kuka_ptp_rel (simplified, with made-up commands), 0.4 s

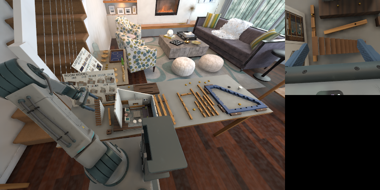R joints 43 37 -14 104 -22 62 -41, 232 -410 137, -58 0 -82, 0 100 0, 107. Torso joints 512. Base. Head -97 49. Camera -86 72 741, -8 -66 -75, -99 12 0

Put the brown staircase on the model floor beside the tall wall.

PTP_REL {A1 0.15, A2 5.46, A3 0.21, A4 0.16, A5 0.10, A6 -5.16, A7 2.22}
